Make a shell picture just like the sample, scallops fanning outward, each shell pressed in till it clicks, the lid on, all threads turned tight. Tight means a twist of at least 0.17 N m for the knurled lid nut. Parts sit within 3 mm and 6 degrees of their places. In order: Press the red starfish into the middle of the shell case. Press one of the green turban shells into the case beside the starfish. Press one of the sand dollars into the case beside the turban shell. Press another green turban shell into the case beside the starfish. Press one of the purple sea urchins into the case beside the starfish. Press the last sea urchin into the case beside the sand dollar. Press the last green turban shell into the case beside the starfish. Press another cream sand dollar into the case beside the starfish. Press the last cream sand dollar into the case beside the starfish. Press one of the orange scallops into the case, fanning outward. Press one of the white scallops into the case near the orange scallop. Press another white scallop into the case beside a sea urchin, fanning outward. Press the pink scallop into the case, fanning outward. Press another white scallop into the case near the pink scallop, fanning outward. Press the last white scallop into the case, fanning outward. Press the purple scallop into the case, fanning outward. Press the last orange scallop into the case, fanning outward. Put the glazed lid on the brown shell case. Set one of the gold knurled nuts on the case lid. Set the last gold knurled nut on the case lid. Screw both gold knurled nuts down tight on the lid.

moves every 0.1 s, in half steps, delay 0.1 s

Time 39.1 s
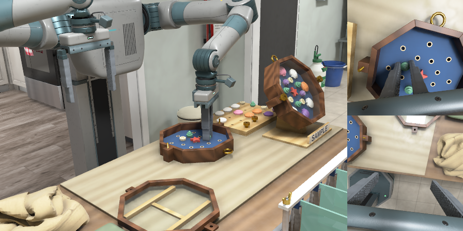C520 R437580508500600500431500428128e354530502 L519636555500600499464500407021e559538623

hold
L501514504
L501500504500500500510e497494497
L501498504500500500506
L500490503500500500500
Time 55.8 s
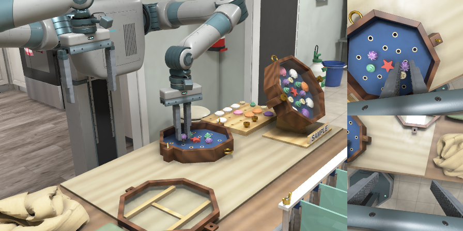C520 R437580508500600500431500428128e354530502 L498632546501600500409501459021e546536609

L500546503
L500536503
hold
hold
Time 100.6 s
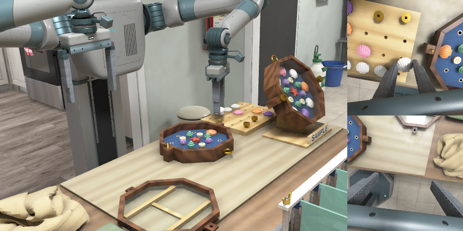C520 R437580508500600500431500428128e354530502 L531622590500600500477500403037e575527658

L432474441500374500500e465476414
L428488439500374500500e461486410
L429500438499372501500e458494410
L428514439497370500500e456502411
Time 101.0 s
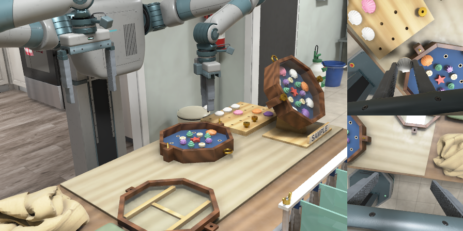C520 R437580508500600500431500428128e354530502 L519619580500600501549501413037e568523642

L435526444497368500500e456508417
L448540458499368499500
L464544471499374501500
L480538485499400501500
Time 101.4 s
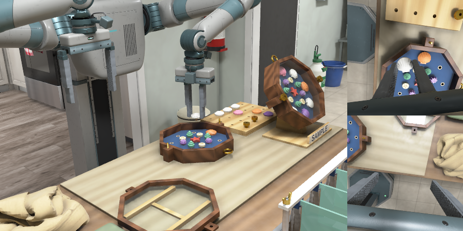C520 R437580508500600500431500428128e354530502 L509625571500600501596500472037e561525630

L492528494497430500500
L499514501499462499500
hold
hold
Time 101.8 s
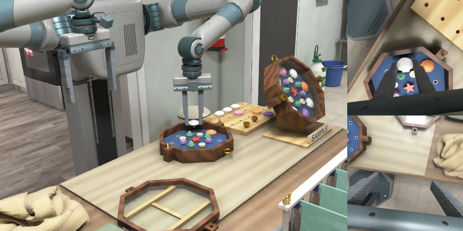C520 R437580508500600500431500428128e354530502 L508629570500600500600500503037e561528628

hold
hold
L499512501
L499526501
L499536501
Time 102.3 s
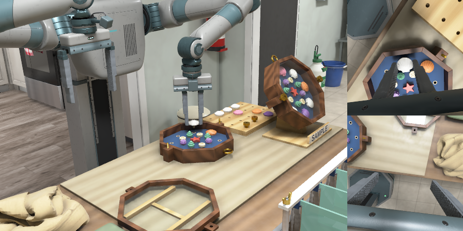C520 R437580508500600500431500428128e354530502 L508630570500600500600500503037e561529627

L500538500e499526490
L499542501e497528489
L500546503e496532487
L500536503e500524494
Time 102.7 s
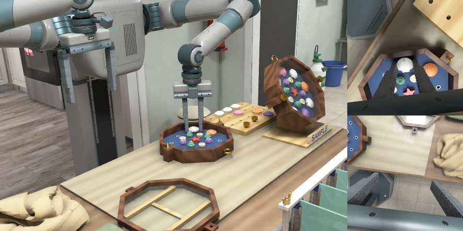C520 R437580508500600500431500428128e354530502 L508636570500600500600500503037e560532626

hold
hold
hold
hold
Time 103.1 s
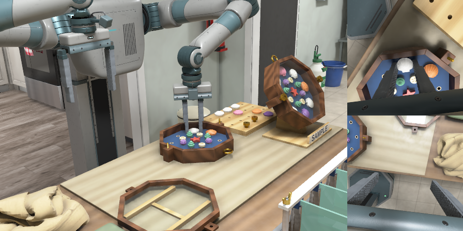C520 R437580508500600500431500428128e354530502 L508636570501600500600499503037e560532626

hold
L500514503
L500500503500500500510
L500498503499500501505
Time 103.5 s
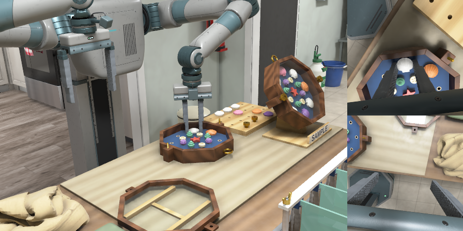C520 R437581508500600500431500428128e354530502 L508637570501600500600499503047e560532626

L499494501499500501500
L499494504
L499492504
L499484504
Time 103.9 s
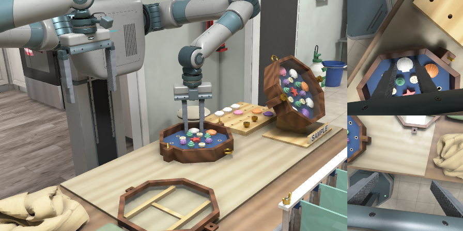C520 R437580508500600500431500428128e354530502 L508636570500600500600500503042e561532626

L501470504
L510446516500494500500
L521428533500486500500
L538432566500470500500e533448571
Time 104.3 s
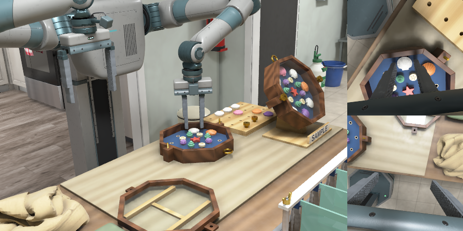C520 R437580508500600500431500428128e354530502 L510629572500600500600500506042e562527630

L556450593500458500500e545456598
L570474616500448500500e553472618
L574488623501444501500e553486630
L575496624501444501500e547498632
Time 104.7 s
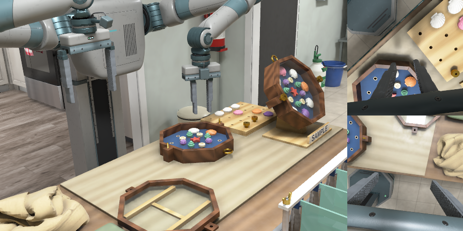C520 R437580508500600500431500428128e354530502 L520623589500600499594500533042e570521649

L573504622501444501500e541506635
L567514613501444499500e536510629
L559524599501446499500e526520611
L540530570501458499500e517524572
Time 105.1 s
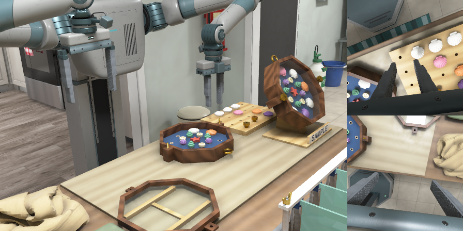C520 R437580508500600500431500428128e354530502 L532625608500600499579500562042e577522672

L523530541501470499500e509524536
L510522519501484499500
hold
L501502501500498500500
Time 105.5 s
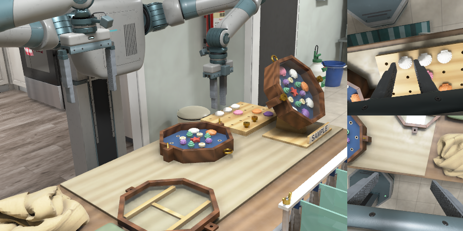C520 R437580508500600500431500428128e354530502 L535629613500600500569500572042e578525677

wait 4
L499500501
hold
L499500501
hold
hold
L499518501
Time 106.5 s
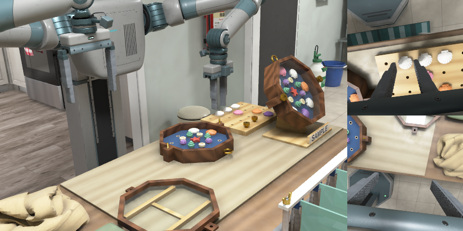C520 R437580508500600500431500428128e354530502 L535629613500600500569500572042e578526677

L499536501
L499544501
L499536501
L500520503
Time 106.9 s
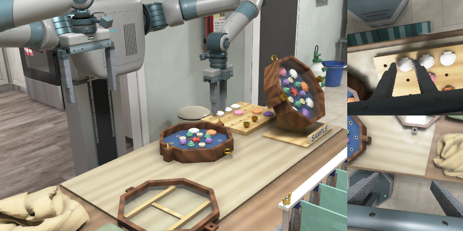C520 R437580508500600500431500428128e354530502 L535634613500600500569500572042e579530675

hold
hold
L499500501500498500485
hold
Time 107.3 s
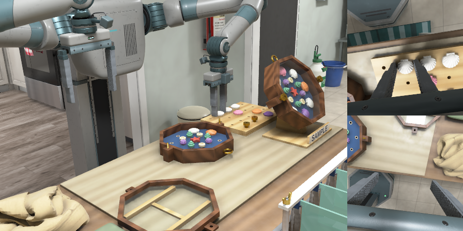C520 R437580508500600500431500428128e354530502 L535636613500600500569500572042e579531675

hold
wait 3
L500490503
L499476501e499482504
L499452499500496500500e496466507
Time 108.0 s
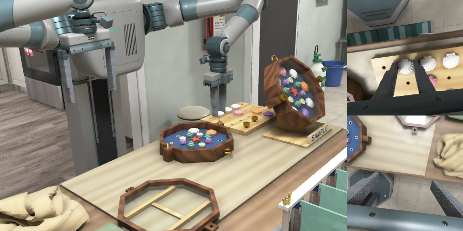C520 R437580508500600500431500428128e354530502 L535636613500600500569500573037e579530675

L497432489500490500500e492454500
L495422460500480500500e486448477
L493422429500472500500
L489442397500464500500
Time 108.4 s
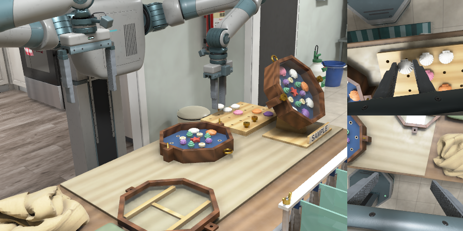C520 R437580508500600500431500428128e354530502 L535625609500600500563500578037e577522672

L488464375500460500500
L487484363500460500500
L486494358499460499500e463502378
L486498358497460500500e457506380
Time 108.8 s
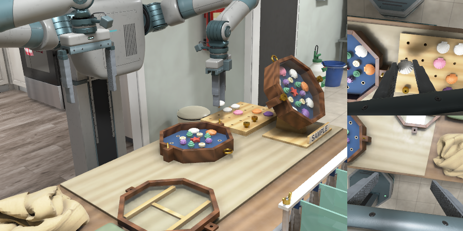C520 R437580508500600500431500428128e354530502 L533619588500600501544499590037e572520653

L486500361497460500500
L487506363497458500500
L490518371499458499500
L491536395499460499500
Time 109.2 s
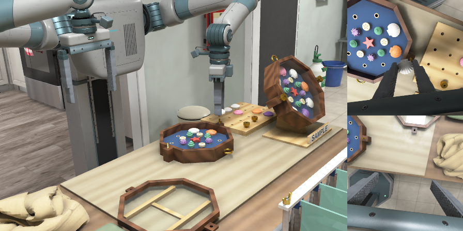C520 R437580508500600500431500428128e354530502 L530619564499600501521499598037e563522633

L493548423497462497500
L498548458496470499500
L500538483497480500500
L503522497497488500500
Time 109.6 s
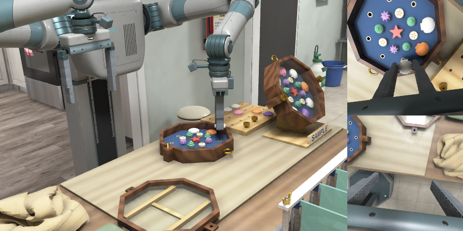C520 R437580508500600500431500428128e354530502 L529626551500600501502499600037e558527625

hold
hold
hold
L497512503
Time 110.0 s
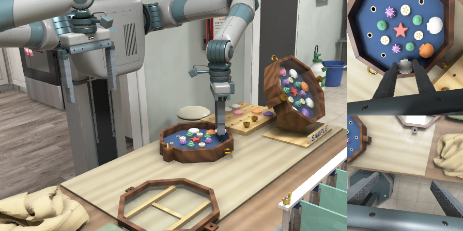C520 R437580508500600500431500428128e354530502 L529629550500600500497500600037e558529624

L497526503
L499536504
L500536503
L500540503500500500500
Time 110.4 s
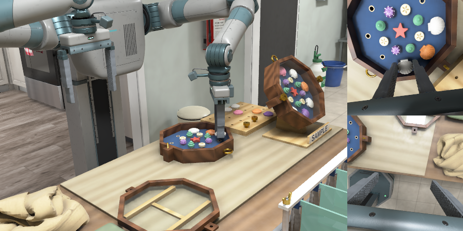C520 R437580508500600500431500428128e354530502 L529633550500600500497500600037e558532623

L500544503
L500536503
hold
hold
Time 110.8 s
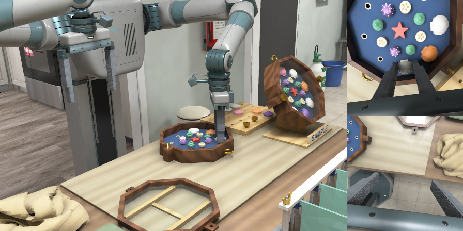C520 R436580509500600500431500428128e354530502 L529636550501600500497500600037e558534622

hold
hold
hold
L500514503
L500502503499500501510
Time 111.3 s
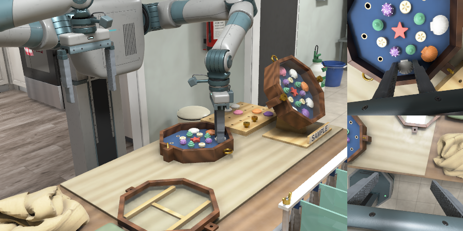C520 R437580508500600500431500428128e354530502 L529636550501600500497500600037e558534622

L500498503499500501505
hold
L499492504500500500500
hold
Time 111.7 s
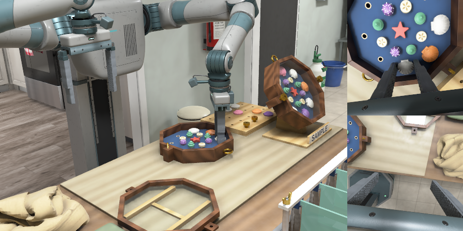C520 R437580508500600500431500428128e354530502 L529637550500600500497500600042e558534623

L500486503
L501476504500502500500
L504454510500504500500e503468511
L507438521500510500500
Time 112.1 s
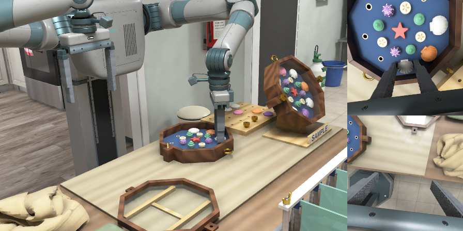C520 R437580508500600500431500428128e354530502 L529634550500600500497500600042e558532623

L519434551500520500500
L530442585500530500500
L545462615500536500500
L550478630500540500500
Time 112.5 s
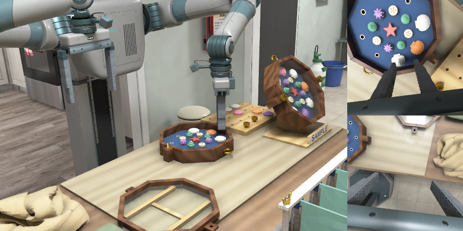C520 R437580508500600500431500428128e354530502 L533624560501600500509500600042e565524635

L550492635501540501500
L550498635501540501500e550494627
L551500637501540501500e541496627
L551500637500542500500
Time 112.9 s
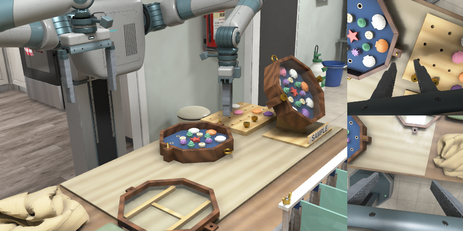C520 R437580508500600500431500428128e354530502 L542622582500600499533500595042e574522657

L550502635501542499500
L547506630501540499500
L540516611503540500500
L532526588501536501500
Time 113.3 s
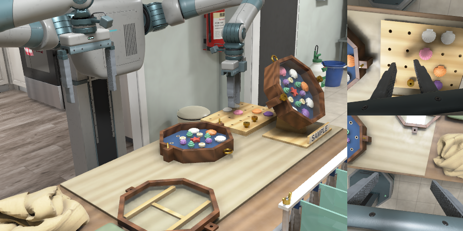C520 R437580508500600500431500428128e354530502 L550623604501600499555500584042e578524681

L522530557501530501500
L511528531500520500500e502516520
L503518514501512499500
L500508506
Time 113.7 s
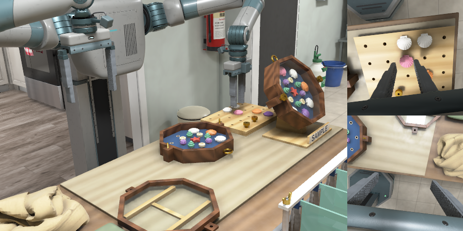C520 R437580508500600500431500428128e354530502 L554628614500600499567501574042e579527688

hold
hold
hold
L500520500
L500538500
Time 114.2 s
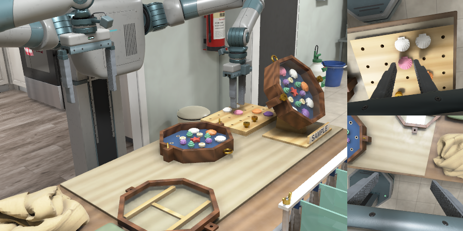C520 R437580508500600500431500428128e354530502 L554629614500600500569500572042e579527687

L500546503
L500536503
L500520503
hold
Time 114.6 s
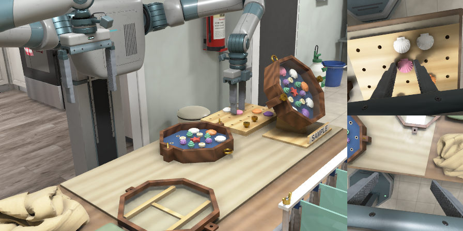C520 R437580508500600500431500428128e354530502 L554636614500600500569500572042e580531686

hold
L499498501500500500485
hold
hold
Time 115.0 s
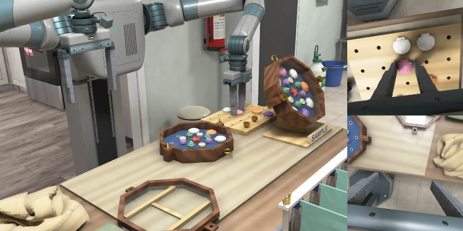C520 R437580508500600500431500428128e354530502 L554636614500600500569500572037e580531686

hold
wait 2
L499486501
L499470501
L495438491e494464500
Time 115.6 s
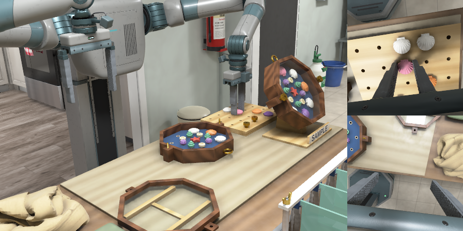C520 R437580508500600500431500428128e354530502 L554635614500600500569500572037e580530686

L489416477e490450487
L477414442e488446450
L465430412e483456408
L454456386e480472375
